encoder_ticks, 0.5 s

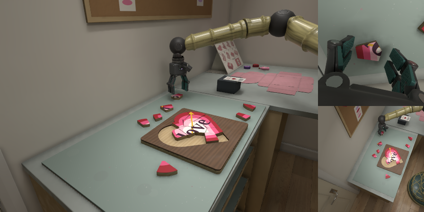R joints 119 46 53 83 112 78 -121, 846 -388 65, -1 0 -100, 52 86 0, 76. Torso joints 520. Camera 409 547 417, 47 -78 -40, -86 -50 -4
3401,2577,2650,2992,3322,2939,670,76,520

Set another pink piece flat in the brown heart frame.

3383,2572,2649,2967,3315,2931,629,76,520
